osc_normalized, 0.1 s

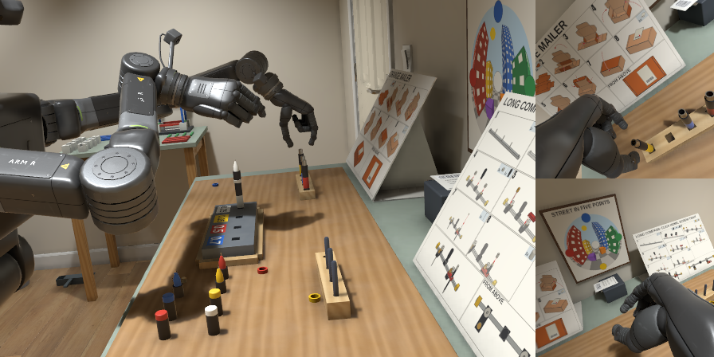R 545 39 244, 60 52 -61, 73 -67 15, 9, tips 15 29 124, 15 64 125, 6 44 75, -10 40 66, -22 39 59. L 644 364 122, 0 0 -100, -100 0 0, 22, tips 15 -22 124, 15 -74 126, 6 -44 74, -10 -40 66, -22 -39 60. Base. Camera 581 -996 371, -2 97 -24, 100 0 -10

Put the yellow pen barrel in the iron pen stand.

[0.070, -0.123, -0.040, -0.090, 0.046, 0.074, 0.80, 0.000, 0.000, 0.000, 0.000, 0.000, 0.000, 0.000, 0.000, 0.000, 0.000, 0.000, 0.000, 0.000, 0.000, 0.000, 0.000, 0.000, 0.000, 0.000, 0.000, 0.000, 0.66, -0.001, 0.021, -0.006, 0.000, -0.015, -0.006, 0.000, 0.000, -0.007, 0.000, 0.000, 0.000, 0.000, 0.000, 0.000, 0.000, 0.000, 0.000]
